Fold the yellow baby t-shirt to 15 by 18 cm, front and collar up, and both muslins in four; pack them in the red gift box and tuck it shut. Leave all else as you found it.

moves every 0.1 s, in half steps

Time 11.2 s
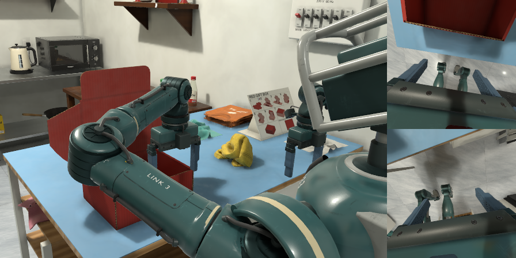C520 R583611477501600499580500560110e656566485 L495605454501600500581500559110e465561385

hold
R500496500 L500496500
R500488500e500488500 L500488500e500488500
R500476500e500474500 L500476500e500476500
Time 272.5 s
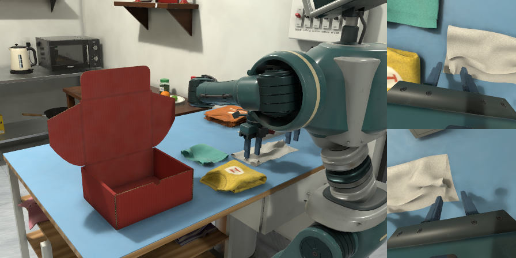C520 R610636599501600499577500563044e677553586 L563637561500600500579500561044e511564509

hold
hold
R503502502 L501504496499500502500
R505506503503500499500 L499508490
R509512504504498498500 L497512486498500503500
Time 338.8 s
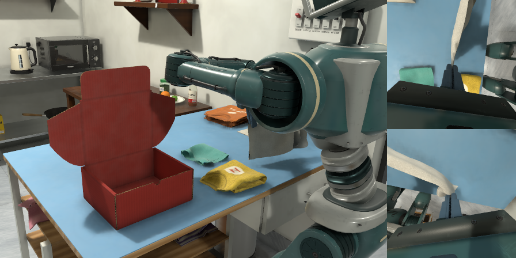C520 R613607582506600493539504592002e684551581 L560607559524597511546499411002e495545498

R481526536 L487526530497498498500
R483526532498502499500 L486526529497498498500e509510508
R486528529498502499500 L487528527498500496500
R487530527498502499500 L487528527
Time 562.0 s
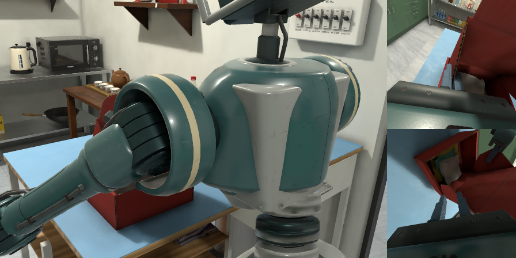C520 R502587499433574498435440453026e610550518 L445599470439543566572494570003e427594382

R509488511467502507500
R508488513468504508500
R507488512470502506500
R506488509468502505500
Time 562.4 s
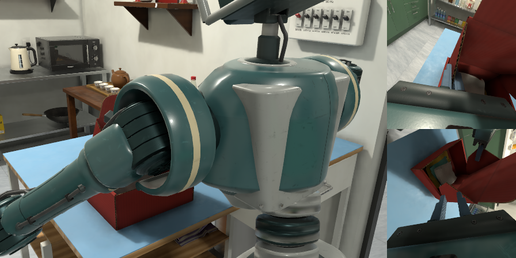C520 R503584502429568481438427471026e616551515 L445599470439543566572494570003e427594382

R503486507467502507500
R501486506468502505500e509494497
R499484504466502504500e504496498
R499482504466502504500
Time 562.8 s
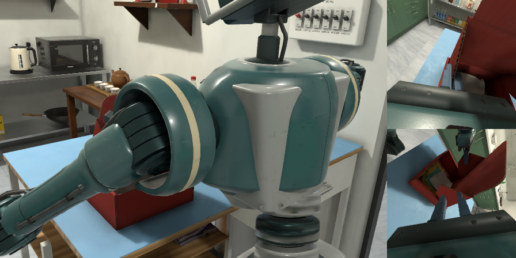C520 R504580503426558466440420492026e618550513 L445599470439543566572494569003e427594382

R498484506467502502500
R498482506467504502500
R498482506466502504500
R498482506466502504500
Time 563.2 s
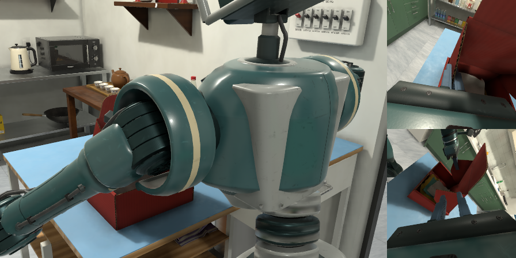C520 R503576505424546454442420515026e618552514 L445599470439543566572494569003e427594382

R497482505467502502500
R495482504469502503500
R495482504468502505500
R495482504467502502500
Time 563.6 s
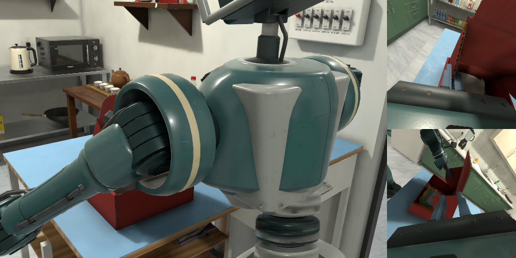C520 R502572506422532446445425535026e617554514 L445599470439543566572494570003e427594382

R492482504466500501500
R492482502466498501500
R490482501467500502500
R488480499467500502500
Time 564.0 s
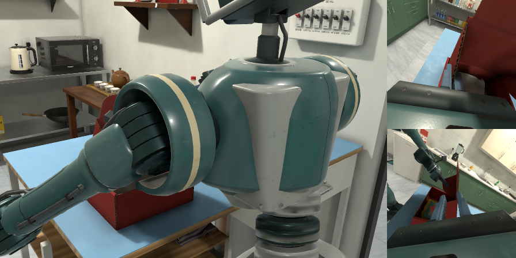C520 R500568506422516440445436554026e614556515 L445599470439543566572494570003e427594382

R487480501467498502500
R486482500467498502500
R488486499473500501500
R491490499483500501500
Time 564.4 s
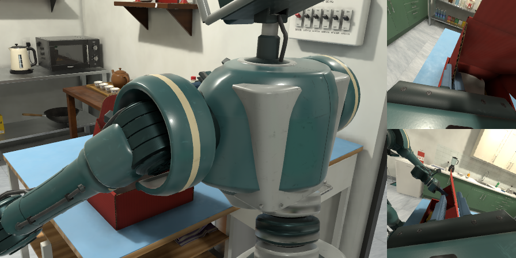C520 R498564506422501437446448566026e611559517 L445599470439543566572494569003e427594382

R496494499490500501500
hold
hold
R495500497
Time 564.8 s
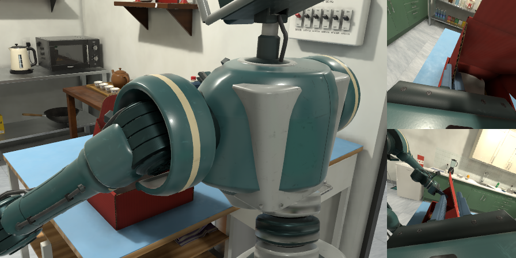C520 R497564506422499437446450568026e611559517 L445599470439543566572494570003e427594382

R490500493
R484500487
R481500485
R479500484
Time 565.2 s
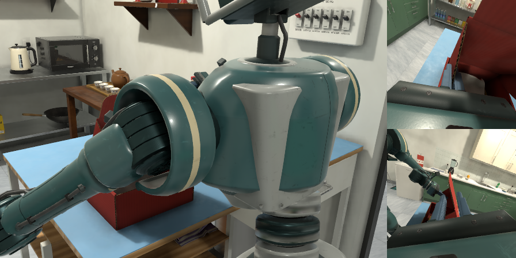C520 R494564503422500437446450567026e608560518 L445599470439543566572494569003e427594382

R479500484
R479500484
R479500484
R483500489
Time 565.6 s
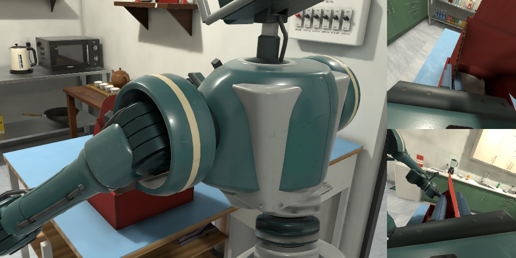C520 R489564500422500437446450567026e605561519 L445599470439543566572494569003e427594382

R488500492
R493500496
hold
hold
hold
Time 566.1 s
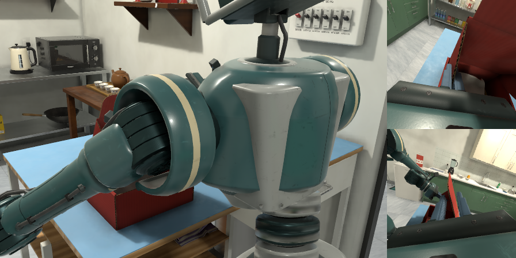C520 R488564499422500437446450567026e604561520 L445599470439543566572494570003e427594382

R502500501500500500474
hold
hold
hold
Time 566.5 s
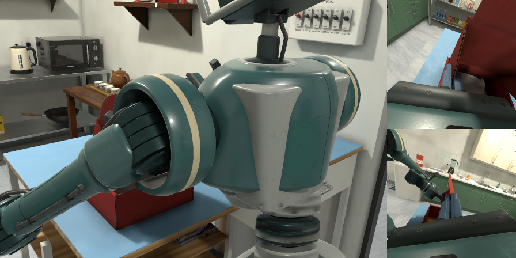C520 R488564499422500437446450567003e604561520 L445599469439543566572495570003e427594382

hold
hold
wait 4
L499500502500500500527
hold
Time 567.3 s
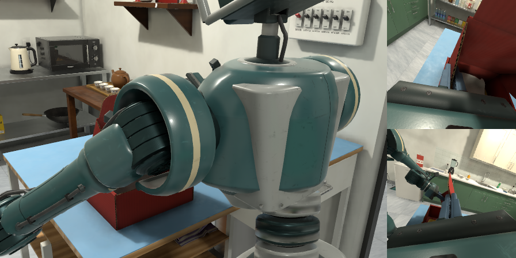C520 R488564499422500437445450567002e604561520 L445599470439543566572495569012e427594382

hold
hold
hold
hold
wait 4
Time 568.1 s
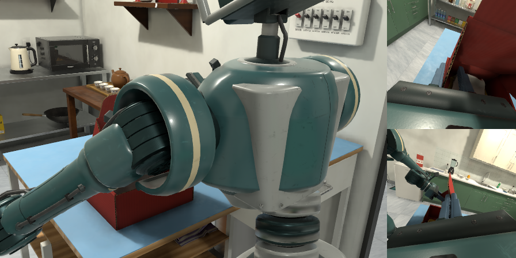C520 R488563499422500437445450567002e604561520 L445599470439543566572495570030e427594382

L508498491494498498500
L518494481487498494500
L525488473481496490500
L526486472477496487500e502490544
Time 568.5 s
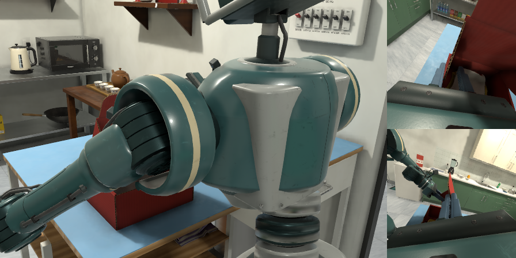C520 R488563499422500437446450567002e604561520 L449598466440552561570498571030e428595386

L524488478477500487500e468434551
L516490479480498487500e446384548
L510492478482496488500e453376538
L507492478478494486500e472412527
